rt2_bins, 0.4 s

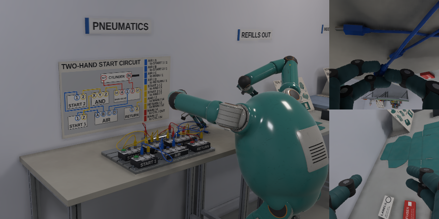R 456 -390 1076, 46 -78 -42, -87 -32 -36, 70, tips 0 -44 144, 12 43 146, -12 43 145. L 505 -61 896, -47 -42 -78, 69 -72 -4, 0, tips 0 9 129, 12 -13 131, -12 3 128. Base. Camera -902 1429 1489, 75 -62 -24, -64 -77 2

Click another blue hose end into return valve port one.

0 128 128 128 128 128 128 114 128 128 128 128 128 128 128 128 128 121 138 177 87 89 86 255 128 128 128 128 128 128 128 128 128 128 128 128
